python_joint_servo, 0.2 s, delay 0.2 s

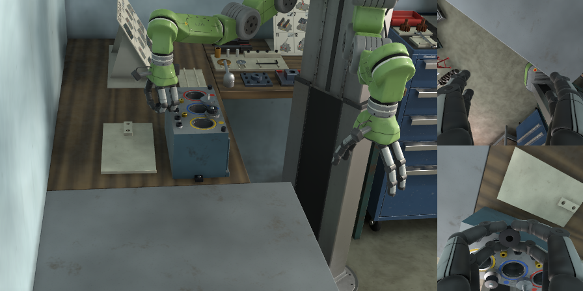R joints -2 -30 90 46 132 132 -126, 468 -182 178, 1 0 -100, -18 -98 0, 5, tips 18 -12 130, 18 9 131, -18 9 130, -18 -9 131. L joints 40 -8 96 27 66 -155 116, 417 481 291, 0 0 -100, 0 -100 0, 126, tips 18 74 147, 18 -74 147, -18 -74 147, -18 74 147. Torso joints 836. Base. Camera 1465 1076 1017, -60 -61 -51, -74 67 6
right.servo_j([-0.035, -0.531, 1.572, 0.799, 2.300, 2.304, -2.197])
right.gripper.move(0.005)
right.move_thumb(0.018, -0.012, 0.130)
right.move_index(0.018, 0.009, 0.131)
right.move_middle(-0.018, 0.009, 0.130)
right.move_ring(-0.018, -0.009, 0.131)
left.servo_j([0.700, -0.135, 1.671, 0.476, 1.151, -2.703, 2.022])
left.gripper.move(0.126)
left.move_thumb(0.018, 0.074, 0.147)
left.move_index(0.018, -0.074, 0.147)
left.move_middle(-0.018, -0.074, 0.147)
left.move_ring(-0.018, 0.074, 0.147)
torso.move(0.836)
base.move(0.000, 0.000, 0.000)

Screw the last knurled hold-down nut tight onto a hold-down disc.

right.servo_j([-0.100, -0.919, 1.547, 1.334, 2.105, 2.572, -2.523])
right.gripper.move(0.000)
right.move_thumb(0.018, -0.006, 0.127)
right.move_index(0.018, -0.002, 0.126)
right.move_middle(-0.018, 0.000, 0.124)
right.move_ring(-0.018, 0.003, 0.125)
left.servo_j([0.699, -0.137, 1.681, 0.459, 1.128, -2.675, 1.999])
torso.move(0.837)
